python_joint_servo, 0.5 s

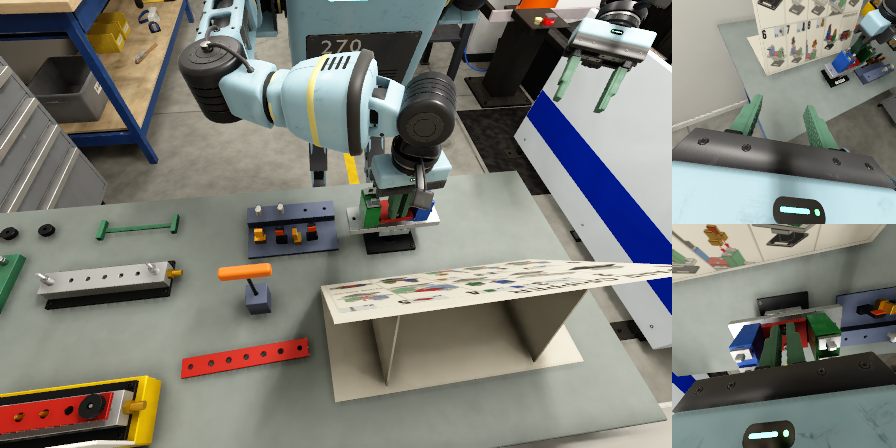R joints 110 9 -83 78 -95 96 64, 528 -2 107, 1 0 -100, 8 -100 0, 8. L joints 79 106 -47 137 -77 40 0, 409 338 230, 64 -44 -64, -57 -82 0, 58. Torso joints 442. Base. Camera 858 -165 566, -56 9 -82, 12 99 2
right.servo_j([1.914, 0.158, -1.443, 1.359, -1.653, 1.678, 1.110])
right.gripper.move(0.008)
left.servo_j([1.375, 1.846, -0.824, 2.388, -1.338, 0.698, -0.003])
left.gripper.move(0.058)
torso.move(0.442)
base.move(0.000, 0.000, 0.000)

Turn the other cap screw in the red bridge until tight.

right.servo_j([1.896, 0.151, -1.416, 1.357, -1.673, 1.704, 2.226])
right.gripper.move(0.000)
left.servo_j([1.376, 1.849, -0.826, 2.390, -1.335, 0.696, -0.006])
